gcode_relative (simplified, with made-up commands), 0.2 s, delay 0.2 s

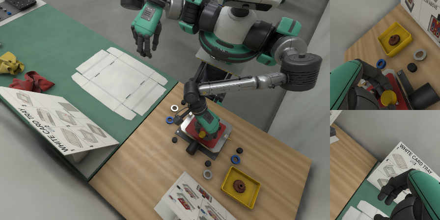R 468 -178 360, 0 0 -100, 100 -1 0, 23, tips 15 28 124, 24 66 126, 6 66 125, -10 40 66, -21 39 60. L 535 113 115, -1 0 -100, -8 -100 0, 21, tips 15 -28 124, 24 -64 125, 7 -64 125, -10 -42 56, -22 -42 51. Base. Camera 842 97 766, -43 -24 -87, -53 85 3

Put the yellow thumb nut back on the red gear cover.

T2 G91 G1 X-0.4 Y-2.0 Z-1.9 A0.0 B0.0 C0.0 S6.0
